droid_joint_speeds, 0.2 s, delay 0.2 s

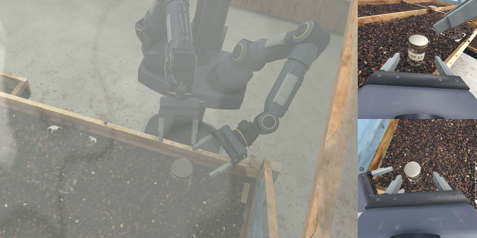R joints -57 43 -41 72 4 37 6, 628 47 169, 67 21 -71, 29 -96 0, 84. L joints 21 29 20 96 67 30 64, 623 141 96, 65 -67 -35, -72 -70 0, 94. Torso joints 520. Camera 1331 124 1113, -63 -8 -77, -26 96 12

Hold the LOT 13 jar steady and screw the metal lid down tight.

[-0.11, -0.34, -0.05, 0.22, -0.11, 0.13, -0.11, 0.24, -0.05, -0.29, -0.19, 0.00, -0.37, 0.26, 0.45, 0.14, 0.000]
